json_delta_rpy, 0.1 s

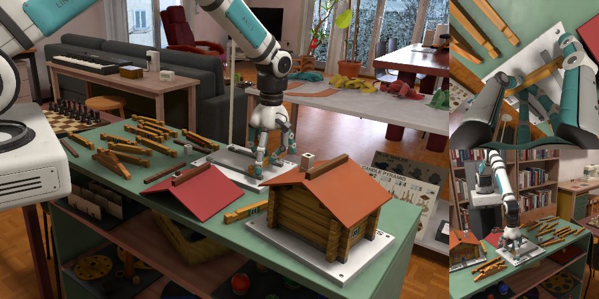R 682 46 52, 0 -1 -100, -36 93 -1, 9, tips 0 -13 146, 89 -29 145, 7 10 145, -8 10 146, -90 -29 145. Base. Camera 87 -694 470, 49 78 -39, 85 -52 3

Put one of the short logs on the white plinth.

{"arm": {"position": {"x": 0.2, "y": 0.0, "z": -2.7}, "grip": 0.00}}
